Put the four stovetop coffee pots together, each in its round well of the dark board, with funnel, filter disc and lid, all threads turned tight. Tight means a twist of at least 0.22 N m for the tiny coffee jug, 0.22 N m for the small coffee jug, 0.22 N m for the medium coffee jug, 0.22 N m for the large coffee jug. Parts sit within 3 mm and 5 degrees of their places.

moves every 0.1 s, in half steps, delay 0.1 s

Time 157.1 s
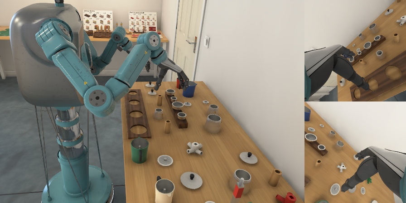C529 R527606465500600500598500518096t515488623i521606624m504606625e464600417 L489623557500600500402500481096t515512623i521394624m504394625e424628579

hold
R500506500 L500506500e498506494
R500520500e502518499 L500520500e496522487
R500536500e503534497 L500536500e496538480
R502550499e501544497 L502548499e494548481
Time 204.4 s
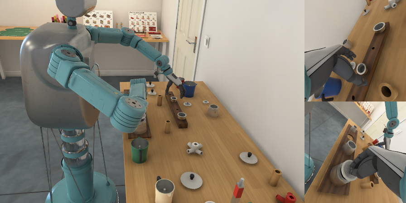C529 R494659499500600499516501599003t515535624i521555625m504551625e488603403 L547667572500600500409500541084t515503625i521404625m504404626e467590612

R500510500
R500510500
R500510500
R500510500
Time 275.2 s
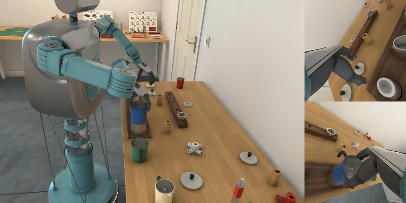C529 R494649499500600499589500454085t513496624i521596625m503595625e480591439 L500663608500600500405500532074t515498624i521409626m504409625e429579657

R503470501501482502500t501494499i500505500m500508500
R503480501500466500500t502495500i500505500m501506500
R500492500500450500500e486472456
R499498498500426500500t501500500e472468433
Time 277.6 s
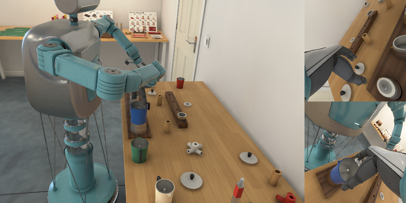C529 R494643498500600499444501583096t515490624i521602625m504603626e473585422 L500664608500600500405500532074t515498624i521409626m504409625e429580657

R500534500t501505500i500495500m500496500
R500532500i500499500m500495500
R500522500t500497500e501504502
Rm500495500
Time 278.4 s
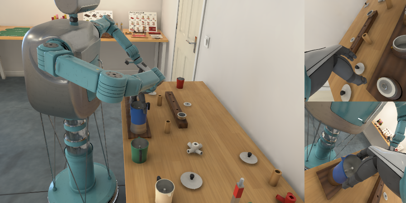C529 R494650499500600499445501583084t515496625i521596626m504595625e472588422 L500664608500600500405500532074t515498624i521409626m504409625e429580657

R497514499500536500500t502538499i499472499m500486499
R497516499500550500500m500486499
R497518499498566501500e473488462
R497520497498580501500e475476466
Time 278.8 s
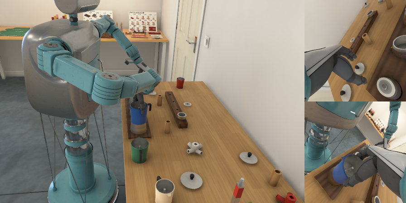C529 R494650499501600500467500594079t514500625i521594625m504594625e469588417 L500664608500600500405500532074t515498624i521409626m504409625e429580657

R497522497498582501500t502537499i499474500m500488499e479476473
R495524497499576503500e481500479
R496526499499572503500e485524486
R496526499499576503500e487544493
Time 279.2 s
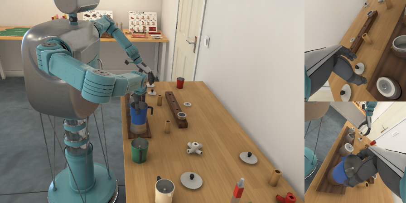C529 R494651498501600500523500597080t514499625i521594625m504593625e464583411 L499664608500600500405500532074t515498624i521409626m504409625e429580657

R497526499499582503500
R497526499499588503500
R497526499501596502500
R499526498501600502500e526566555
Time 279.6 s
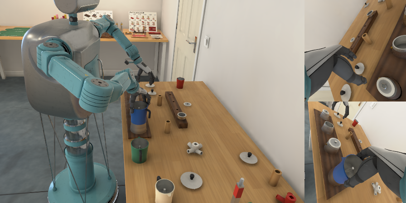C529 R494651499500600499574500568080t512499625i521594625m503594625e463591411 L499663608500600500405500532074t515498624i521409626m504409625e429580657

R500526500499602503500e536562575
R499526498499604503500e536564587
R499528496499606503500e534558594
R499526496499586503500e529532579
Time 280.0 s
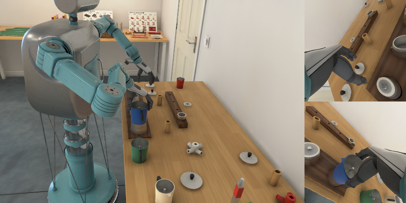C529 R494651499500600501600500500079t509500625i523594625m504594625e470603425 L499664608500600500405500532074t515498624i521409626m504409625e429580657

R497526497497546503500e516512543
hold
R501502497500498500500
hold
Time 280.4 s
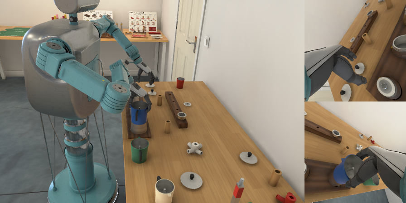C529 R494651499501600501593500463079t508500625i523594625m504594625e474605435 L499663608500600500405500532074t515498624i521409626m504409625e429580657

Rt504537499
hold
hold
Rt502526501i499482501m501492500 L510502484500502500500
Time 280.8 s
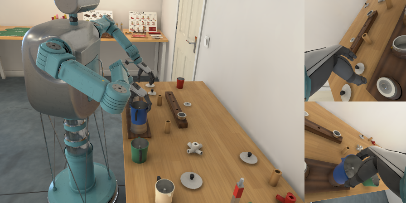C529 R494651499501600501594500465080t511500625i522594625m503594625e474605434 L500663608500600500405500532074t515498624i521409626m504409625e429580657

R502504499t501507501i500495501m500498500e504492499 L521502466500506500500
Rt500499500i500501500m500501500e506486500 L538500442500510500500
R502500499t500499500i500501500m500501500e506482500 L551500423500514500500
R502484499t501499501i500502500m500502500e511468501 L556500411500516500500
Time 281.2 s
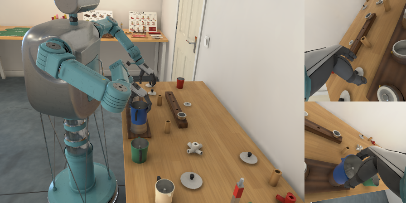C529 R494651499501600501594500465084t510496624i523596625m504595625e475602434 L505664599500600500407500537074t515498624i521409626m504409625e441584655

R503462497t501500500i500502500m500502500e516448497 L557502408500516500500
R512440484500498500500t502496499i499508500m500508500e510434480 L557502408500516500500
R526434462t503494498m500508500e495438458 L557500408500516500500
R543460438501498502500t503493499e472460433 L556500407499516498500
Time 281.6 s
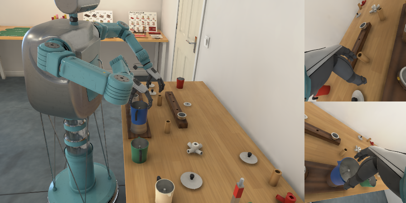C529 R495643497501600501594500465090t511495624i522600625m504598625e477593433 L516664582499600500412499547074t515498624i521409626m504409625e457588649

R557496417501498502500t503497500e455480418 L556500407499516498500
R563518409500498500500e447492420 L555502409500518500500
R563526409499496498500e447498431 L556502411500518500500
R559530410e448504441 L558500410499516498500
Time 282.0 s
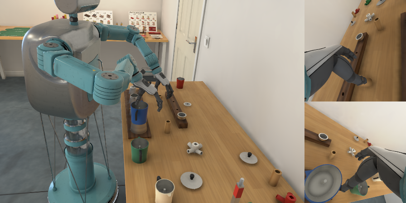C529 R509640479500600501594501467096t515489623i522604624m504604625e466587414 L530664559499600501419499559074t515498624i521409626m504409625e479591631

R559534410500496500500e453504452 L557502408499516498500
R560538412e461504464 L557502408499516498500
R560538412500498500500e468506472 L556504411500516500500
R560538412499498498500e475508481 L556506411500516500500
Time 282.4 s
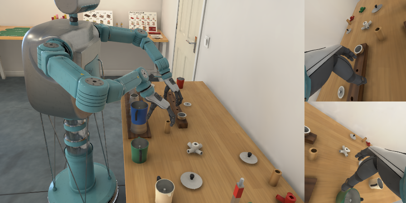C529 R520647462499600501595501469096t515489623i522604624m504604625e459588406 L542664542500600501426499567074t515498624i521409626m504409625e488592616

R560540412499496498500e481508487 L553508416499514498500
R559540414 L540508435497510499500
R559542414500498500500 L525510461499506498500
R559542416500498500500 L514508483499504498500
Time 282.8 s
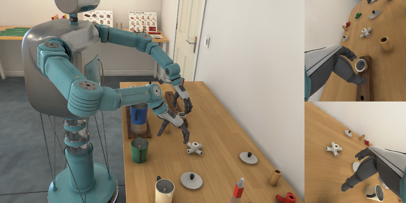C529 R535657440499600501596501472096t515489623i522604624m504604625e455590404 L553666523499600500434499575074t515498624i521409626m504409625e495595594

R559544416499496498500
R556548419
R554548424499498498500
R539542446
